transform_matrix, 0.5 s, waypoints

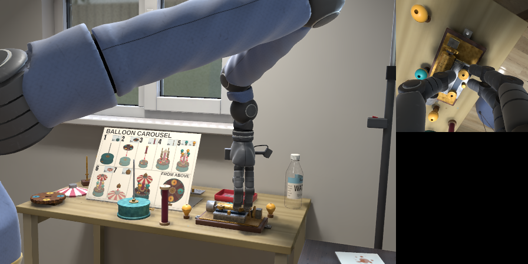R 768 -374 75, 1 1 -100, -88 -48 -1, 22, tips 0 -23 176, 15 22 178, -15 21 178. Camera -418 -803 446, 89 43 -14, 43 -90 2
matrix: 0.481 -0.877 0.008 0.768 -0.877 -0.481 0.005 -0.374 -0.001 -0.009 -1.000 0.075; gripper: 0.022; thumb: 0.000 -0.023 0.176; index: 0.015 0.022 0.178; middle: -0.015 0.021 0.178

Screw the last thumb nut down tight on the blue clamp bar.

matrix: 0.997 -0.078 0.009 0.766 -0.078 -0.997 0.007 -0.373 0.008 -0.008 -1.000 0.076; middle: -0.015 0.022 0.179
